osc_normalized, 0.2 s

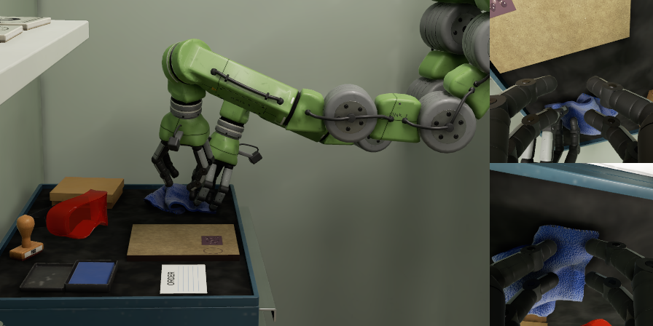R 626 -19 27, 32 11 -94, -31 95 0, 26, tips 19 -21 146, 18 21 147, -18 21 146, -18 -21 147. L 656 114 108, 7 -31 -95, 98 -15 12, 27, tips 19 22 146, 18 -22 147, -18 -21 147, -18 21 146. Camera 483 1643 518, 3 -97 -24, -100 -4 2

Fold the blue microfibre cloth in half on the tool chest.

[0.000, 0.000, 0.000, 0.000, 0.000, 0.000, 0.57, 0.000, -0.002, 0.007, 0.000, 0.000, 0.000, 0.000, 0.000, 0.000, 0.000, 0.000, 0.000, 0.000, 0.000, 0.000, 0.000, 0.000, 0.000, 0.56, 0.000, 0.000, 0.000, 0.000, 0.000, 0.000, 0.000, 0.000, 0.000, 0.000, 0.000, 0.000]
